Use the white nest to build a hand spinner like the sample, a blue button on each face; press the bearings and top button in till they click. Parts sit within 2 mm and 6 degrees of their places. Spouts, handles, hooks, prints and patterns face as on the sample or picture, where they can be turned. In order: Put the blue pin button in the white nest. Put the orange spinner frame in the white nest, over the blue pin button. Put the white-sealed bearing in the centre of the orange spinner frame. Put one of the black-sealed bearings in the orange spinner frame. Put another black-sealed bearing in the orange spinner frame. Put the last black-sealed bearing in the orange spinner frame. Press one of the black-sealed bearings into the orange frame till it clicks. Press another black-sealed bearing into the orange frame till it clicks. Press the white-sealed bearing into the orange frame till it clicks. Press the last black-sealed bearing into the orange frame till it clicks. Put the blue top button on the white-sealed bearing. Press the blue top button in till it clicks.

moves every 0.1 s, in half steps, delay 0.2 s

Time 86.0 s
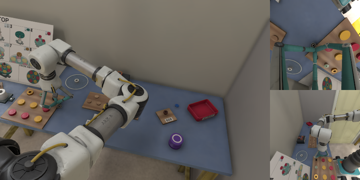C544 R425691409498600507400498505000t500495668i505503668m494503668e507630367

R498502498491518498500
hold
R498498498
Ri496498498
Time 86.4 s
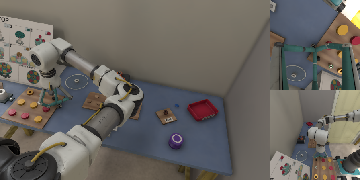C544 R425692409500600500402500521000t500495668i505503668m494503667e503631369

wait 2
R498506498t500503498
R498512498
R500516498i497498498
R500512500
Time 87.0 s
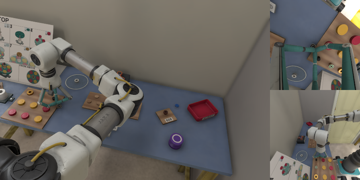C544 R425693409500600500402500521000t500495668i505503668m494503667e503631369

R498508500
R494504499
R492504500
hold
